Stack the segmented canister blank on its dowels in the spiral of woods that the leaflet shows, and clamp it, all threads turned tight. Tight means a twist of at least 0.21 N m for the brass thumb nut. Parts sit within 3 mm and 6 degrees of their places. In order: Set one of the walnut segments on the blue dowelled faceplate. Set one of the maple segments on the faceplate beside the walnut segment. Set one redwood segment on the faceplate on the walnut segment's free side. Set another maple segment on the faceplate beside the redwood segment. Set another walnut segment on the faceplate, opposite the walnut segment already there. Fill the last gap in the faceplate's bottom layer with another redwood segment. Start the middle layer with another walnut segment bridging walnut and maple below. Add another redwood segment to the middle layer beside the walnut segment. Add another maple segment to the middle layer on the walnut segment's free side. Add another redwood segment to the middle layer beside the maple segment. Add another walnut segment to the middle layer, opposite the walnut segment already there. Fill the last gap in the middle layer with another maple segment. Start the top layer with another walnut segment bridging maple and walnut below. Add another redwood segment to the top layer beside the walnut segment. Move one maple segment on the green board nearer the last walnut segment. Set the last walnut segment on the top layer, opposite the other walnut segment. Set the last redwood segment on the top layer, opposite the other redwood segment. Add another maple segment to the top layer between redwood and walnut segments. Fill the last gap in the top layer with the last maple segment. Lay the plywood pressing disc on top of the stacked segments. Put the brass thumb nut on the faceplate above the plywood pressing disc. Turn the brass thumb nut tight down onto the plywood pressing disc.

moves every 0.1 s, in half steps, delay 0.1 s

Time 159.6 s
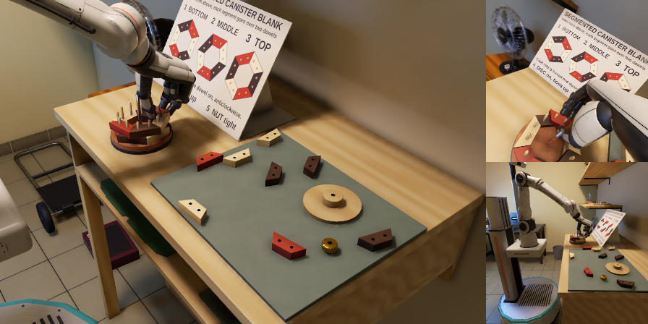C534 R451646518488599511563498578022t521545676i534588677m509588677r485561579l469560573e358535445

R502492499t500499500i500501500
R502468499t500499500i500502500m500502500
R500440500t500498500i500503500m500503500
R499420498t500496500i500503500m500504500
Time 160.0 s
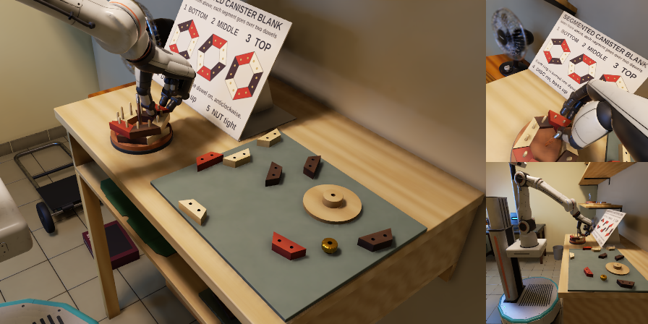C534 R451641518488599512563498578026t521543676i534590677m509590678r485561579l469560573e357535444

R500416500t500496500r500498505l501497503
R500428500i500502500l500498504
R500446500r501496506l501497507
R499472498t500499500r500499507l501499504
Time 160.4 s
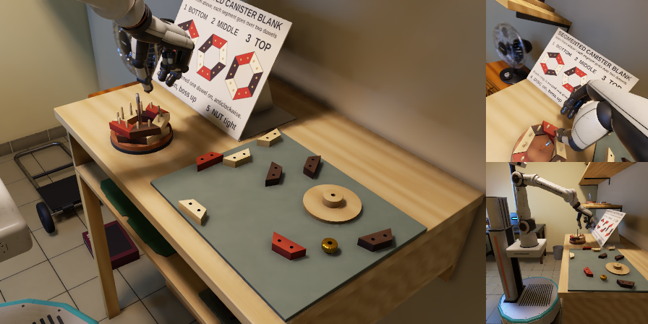C534 R451624518489599512563498577033t521539676i534594678m509594678r486558585l469557577e350535441

Rr500499506
R500500500r500501505l500500502
Rr500500503l500500502
Rr500500503l500500502
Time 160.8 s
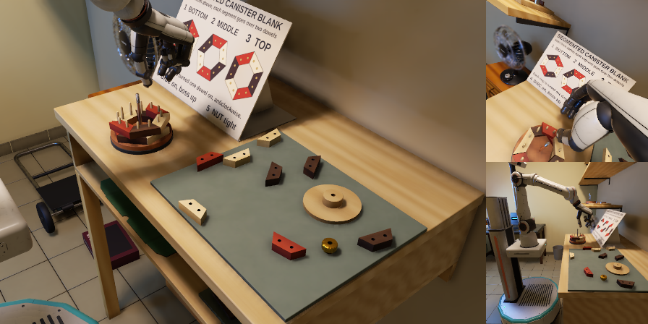C534 R451623518488599511563498578034t521539676i534594678m509594678r486557592l469556581e350535441

Rl501500502 B501496500
Rl501500502 B502488500
B503478500
Rl500499501 B505470500
